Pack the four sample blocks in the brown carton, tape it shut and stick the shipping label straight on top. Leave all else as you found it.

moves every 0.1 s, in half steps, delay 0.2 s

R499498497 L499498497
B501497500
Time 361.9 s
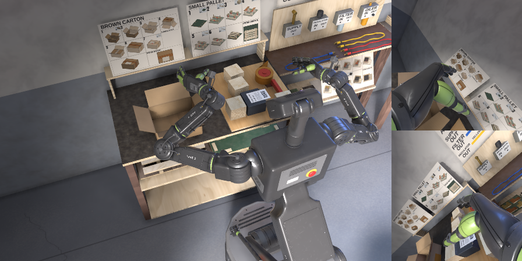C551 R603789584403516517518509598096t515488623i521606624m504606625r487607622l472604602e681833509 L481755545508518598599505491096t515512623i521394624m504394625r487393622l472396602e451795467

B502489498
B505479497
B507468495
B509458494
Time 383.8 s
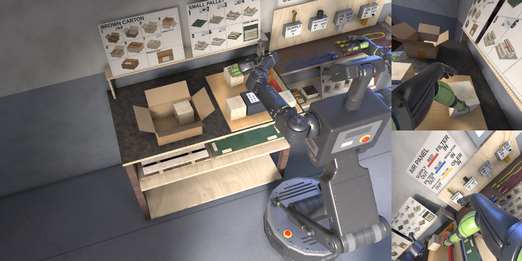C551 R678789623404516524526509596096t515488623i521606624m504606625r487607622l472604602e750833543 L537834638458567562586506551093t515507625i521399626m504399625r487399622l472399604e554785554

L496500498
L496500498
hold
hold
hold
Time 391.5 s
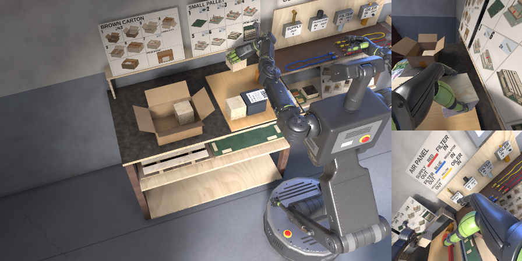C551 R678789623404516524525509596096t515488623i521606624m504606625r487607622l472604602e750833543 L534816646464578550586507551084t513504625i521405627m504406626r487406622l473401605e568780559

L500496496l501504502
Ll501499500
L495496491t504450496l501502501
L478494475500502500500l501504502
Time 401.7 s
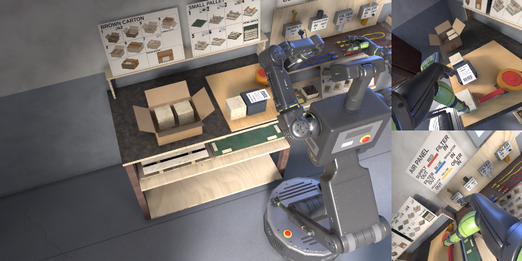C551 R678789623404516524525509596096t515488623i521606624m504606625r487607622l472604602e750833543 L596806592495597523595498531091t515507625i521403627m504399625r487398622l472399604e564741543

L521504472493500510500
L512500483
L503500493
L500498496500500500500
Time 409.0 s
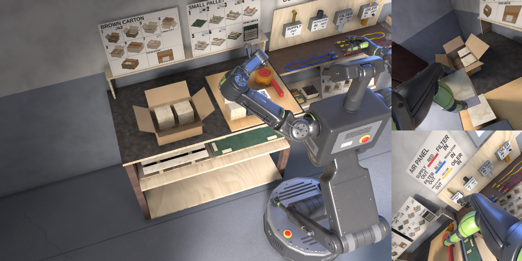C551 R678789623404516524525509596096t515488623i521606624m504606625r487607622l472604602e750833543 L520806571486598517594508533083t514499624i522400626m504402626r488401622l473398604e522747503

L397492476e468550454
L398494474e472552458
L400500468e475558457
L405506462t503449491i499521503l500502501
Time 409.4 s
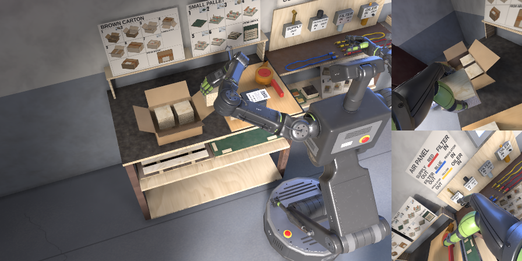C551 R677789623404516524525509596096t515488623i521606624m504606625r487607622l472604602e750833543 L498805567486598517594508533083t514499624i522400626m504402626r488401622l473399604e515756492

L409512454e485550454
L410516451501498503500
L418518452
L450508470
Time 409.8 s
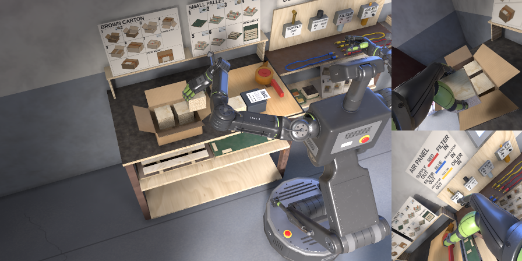C551 R677789623404516524525509596096t515488623i521606624m504606625r487607622l472604602e750833543 L476808559486598516594508533084t515499624i522400626m504402626r487401622l473399604e510767482

L485500489
hold
hold
hold
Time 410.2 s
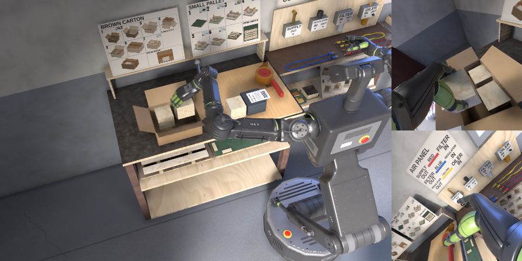C551 R677789623404516524526509596096t515488623i521606624m504606625r487607622l472604602e750833543 L464811552485598516594508534084t515499624i521400626m504402626r487401622l473399604e509773477

L503494499
L504492500
L506492501
hold
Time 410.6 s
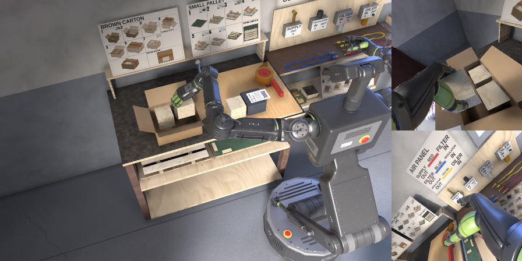C551 R677789623404516524526509596096t515488623i521606624m504606625r487607622l472604602e750833543 L465811552485598516594509534084t515499624i521400626m504402626r487401622l473399604e509773477

hold
hold
L507524499504500502500
L510550498506500501500
L508554497504500500500e496532490
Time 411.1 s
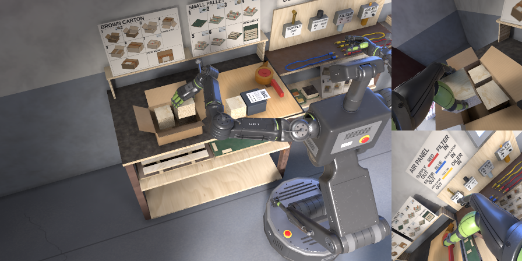C551 R677789623404516524526509596096t515488623i521606624m504606625r487607622l472604602e750833543 L465811552485597516594509534084t515499624i521400626m504402626r487401622l473399604e509772477

L505538498
L503530497
L503522499
L504514495
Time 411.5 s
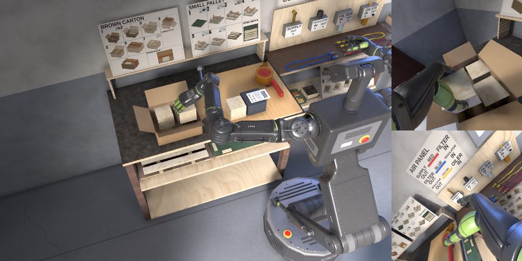C551 R677789623404516524526509596096t515488623i521606624m504606625r487607622l472604602e750833543 L466822552485597519594508534084t516499624i521400626m504402626r487402622l473399604e508778475

L505506493498500499500
L504506495496500498500
L504514500496500498500
L504522502494500498500
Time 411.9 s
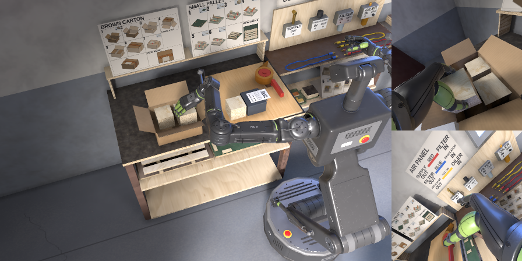C551 R677789623404516524526509596096t515488623i521606624m504606625r487607622l472604602e750833543 L466826551485597519594508534084t516499624i521400626m504402626r487402622l473399604e508779475

L504528502494500498500
L504530502t502449490i499520503m500517499
L504530502
L503518499
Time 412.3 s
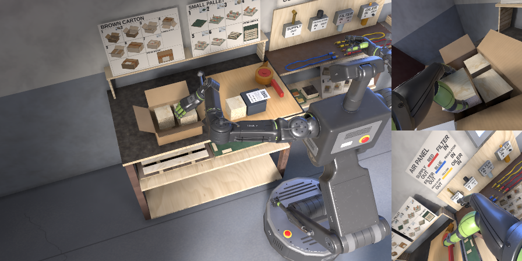C551 R677789623404516524526509596096t515488623i521606624m504606625r487607622l472604602e750833543 L467831552486598516594508533084t516499624i521400626m504402626r487402622l473400604e508779477

hold
hold
hold
L503518499
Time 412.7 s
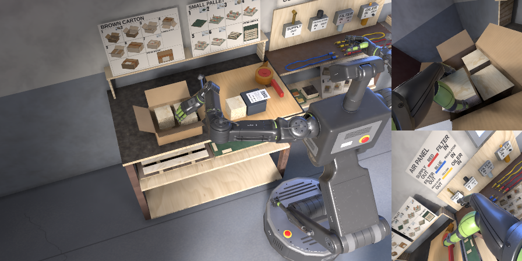C551 R677789623404516524526509596096t515488623i521606624m504606625r487607622l472604602e750833543 L467836552486598515594508533083t516499624i521399626m504402626r487402622l473400604e508780478

L504540502
L504548502
L502542501t501449490i500520503r500507501l500499500
L502530501
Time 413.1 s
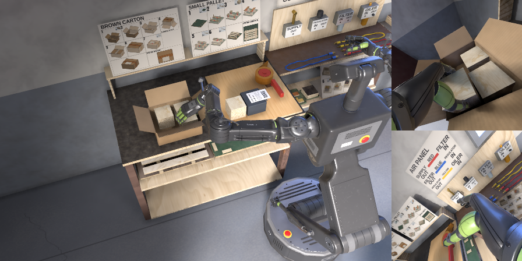C551 R677789623404516524526509596096t515488623i521606624m504606625r487607622l472604602e750833543 L467842552486598515594508533083t516499624i521399626m504402626r487402622l473400604e508780479

L503520499
L503510497t500449490l498497499
hold
hold
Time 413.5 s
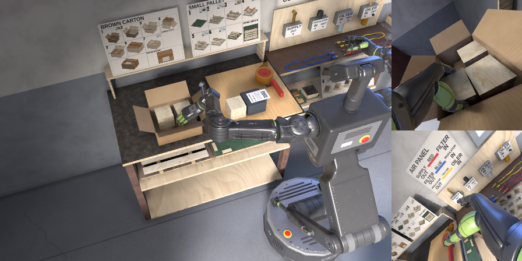C551 R677789623404516524526509596096t515488623i521606624m504606625r487607622l472604602e750833543 L467849553486598515594509533083t516499624i521399626m504402626r487401622l474398603e508782481

Lt500462497i500515503m500513500r500505501
L502494496t500487500i500505501m500505500r500502500l499500500
L503474497t501501500i500499500m500499500r500499500l500499499
L503452499t501503499i500497499m500497500r500497500
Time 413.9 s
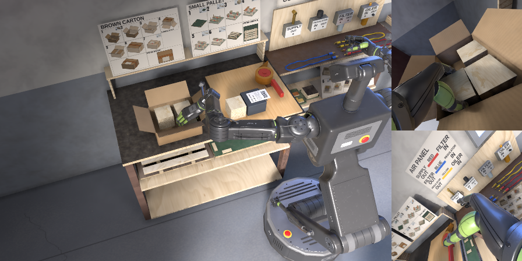C551 R677789623404516524526509596096t515488623i521606624m504606625r487607622l472604602e750833543 L467849553486598515594509533084t515499625i521399626m503402626r487401622l474396602e508782481

L503426499t501504499i500497499m500495500
L503412499500500500500t500516497m500494500r500495500l499498499
L500400500t500511499l498498499
L500394500t500504500m501498500r500497499l498497499
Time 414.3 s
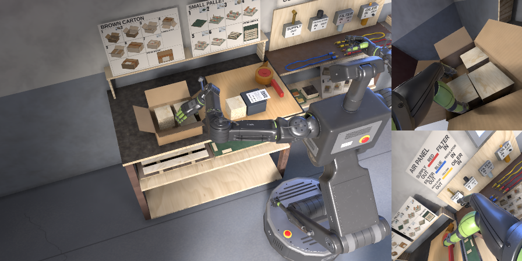C551 R677789623404516524525509596096t515488623i521606624m504606625r487607622l472604602e750833543 L467838553486598515594508533091t516503624i521398625m503397626r487398622l474398603e508781479

L503392499t500496501i500498499m501503499r500501499
L506398501500504500500t500496501i500501500m500505499r500504499l499499499
L518424503499512502500t499497501i500501500m500504500l500502501
L531452509499522502500r500502500l500503502
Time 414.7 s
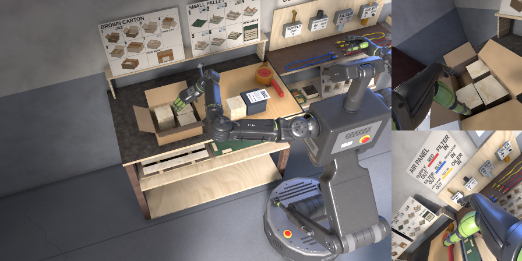C551 R677789623404516524526509596096t515488623i521606624m504606625r487607622l472604602e750833543 L467815553486598516594508533096t516510624i521399626m504396625r487395622l472396602e508777478

L542480514500530500500
L549496517500536500500
L552504516500538500500
L553504518502538501500
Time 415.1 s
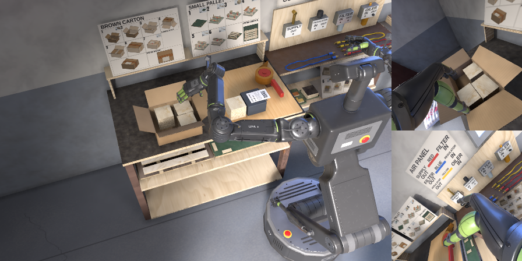C551 R677789623404516524525509596096t515488623i521606624m504606625r487607622l472604602e750833543 L475807555489598518598508516092t515508624i521403627m504399625r487398621l472399604e509776476

L553504518502538501500
L553504518500538500500
L553504518500538500500
L553504518501538498500
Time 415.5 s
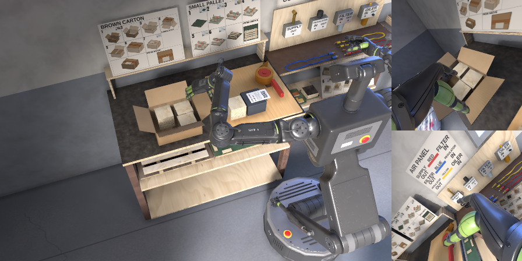C551 R677789623404516524525509596096t515488623i521606624m504606625r487607622l472604602e750833543 L486808560494598520599509487092t515508624i521403627m504399625r487398621l472399604e509779472

L553504518501538498500
L553504518500538500500
L553504518500538500500
L553504518502538501500
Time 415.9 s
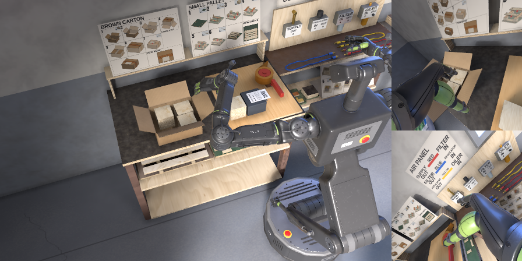C551 R677789623404516524526509596096t515488623i521606624m504606625r487607622l472604602e750833543 L498809564501598521591508460092t515508624i521403627m504399625r487398621l472399604e509780469

L551504517502538501500
L551504517501538498500
L553502518501538498500
L552502520500538500500
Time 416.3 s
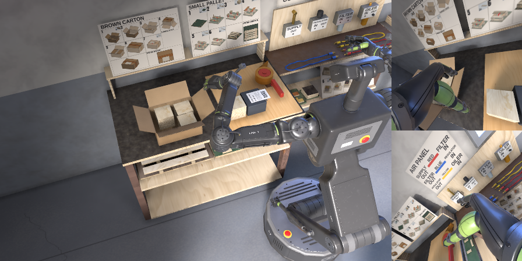C551 R678789623404516524526509596096t515488623i521606624m504606625r487607622l472604602e750833543 L509811568506598520576509435092t515508624i521403627m504399625r487398621l472399604e509781468

L552504520500538500500e501488507
L552506520502536501500
L549508517503534499500
L546518515501532498500
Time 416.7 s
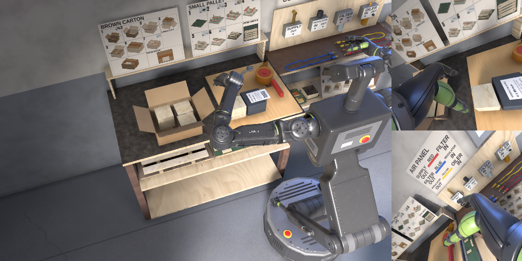C551 R677789623404516524526509596096t515488623i521606624m504606625r487607622l472604602e750833543 L521812572512598518555508417092t515508624i521403627m504399625r487398621l472399604e509780469

L536540513500526500500
L526564511500518500500
L515586506
L507592503
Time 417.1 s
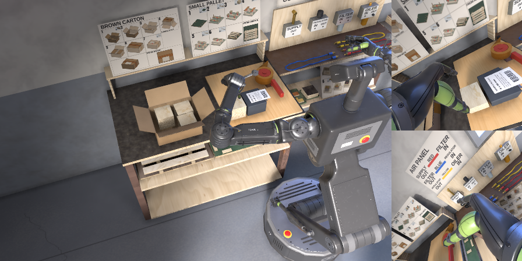C551 R678789623404516524526509596096t515488623i521606624m504606625r487607622l472604602e750833543 L530819575516598515535508407092t515508624i521403627m504399625r487398621l472399604e509779472

L504562500
L503520499
L501500498
hold
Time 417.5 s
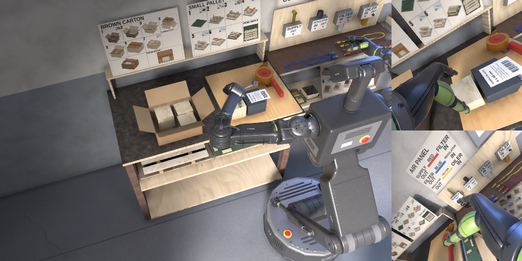C551 R677789623404516524526509596096t515488623i521606624m504606625r487607622l472604602e750833543 L532834576517598515533508406092t515508624i521403627m504399625r487398621l472399604e508782473

hold
hold
L498500499
L497500501
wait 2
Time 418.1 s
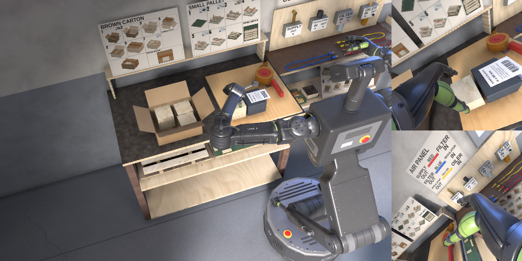C551 R678789623404516524526509596096t515488623i521606624m504606625r487607622l472604602e750833543 L531834576517598515534509406092t515508624i521403627m504399625r487398621l472399604e508782473

hold
L504522500t500505499i500491498m500495500r500495500l500496498
L510546502
L509550504
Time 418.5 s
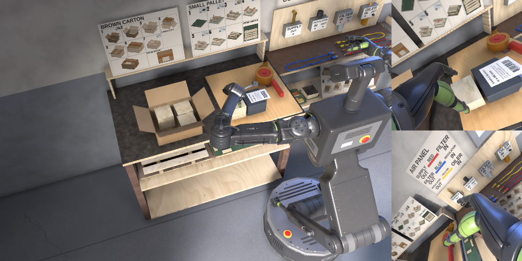C551 R678789623404516524526509596096t515488623i521606624m504606625r487607622l472604602e750833543 L531835576516597515534509406092t515508624i521403627m504399625r487398621l472399604e508782473

L507540503
L506536502e500496515
L506530501
L504516502
